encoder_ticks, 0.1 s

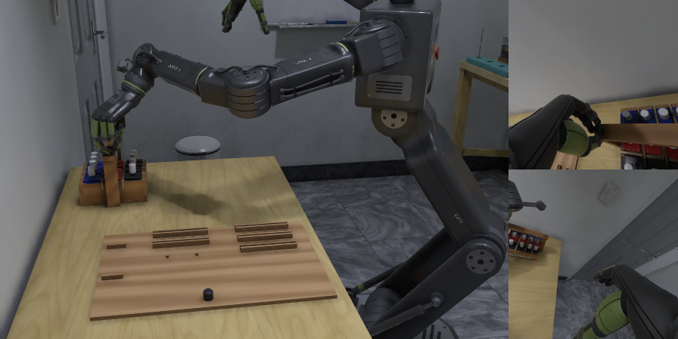R joints 116 10 -80 100 -99 100 -92, 424 52 386, 0 0 -100, 100 0 0, 96, tips 15 -12 123, 21 106 124, 4 106 125, -13 107 122, -28 104 102. L joints 71 47 -64 71 35 -90 79, 611 448 157, 2 3 -100, -48 -88 -4, 11, tips 15 -36 125, 24 -65 126, 7 -58 125, -10 -40 66, -22 -39 60. Torso joints 428. Base. Camera -165 1526 611, 33 -87 -37, -93 -36 0
3368,2159,1140,3186,917,3185,1006,96,15,-12,123,21,106,124,4,106,125,-13,107,122,-28,104,102,2856,2581,1322,2858,2445,1024,2951,11,15,-36,125,24,-65,126,7,-58,125,-10,-40,66,-22,-39,60,428,0,0,2048

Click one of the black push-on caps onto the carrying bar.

3368,2159,1140,3185,917,3185,1006,96,15,-12,123,21,106,124,4,106,125,-13,107,122,-28,104,102,2856,2580,1322,2857,2445,1025,2951,7,15,-38,124,23,-63,125,7,-57,124,-10,-40,66,-22,-39,60,428,0,0,2048
